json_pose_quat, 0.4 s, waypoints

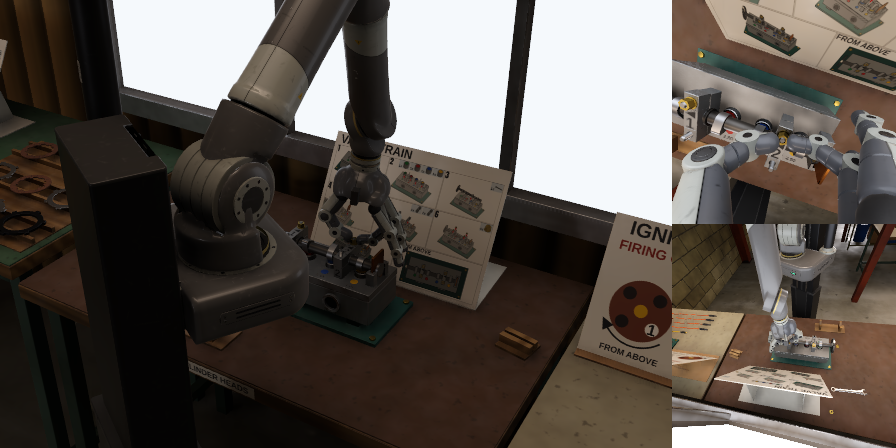R 430 261 157, -7 7 -99, 72 -69 -10, 8, tips 0 -18 158, 30 96 176, 0 14 160, -30 101 173. Base. Camera -316 -1042 1078, 41 76 -51, 88 -47 0
{"arm": {"position": [0.430, 0.261, 0.157], "rotation": [0.046, -0.919, -0.391, 0.019], "gripper": 0.008, "thumb": [0.000, -0.018, 0.158], "index": [0.030, 0.096, 0.176], "middle": [0.000, 0.014, 0.160], "ring": [-0.030, 0.101, 0.173]}, "base": [0.000, 0.000, 0.000]}

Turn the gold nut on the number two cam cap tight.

{"arm": {"position": [0.430, 0.263, 0.157], "rotation": [0.034, -0.652, -0.756, 0.041], "gripper": 0.015, "thumb": [0.000, -0.021, 0.158], "index": [0.030, 0.104, 0.172], "middle": [0.000, 0.018, 0.160], "ring": [-0.030, 0.108, 0.169]}}
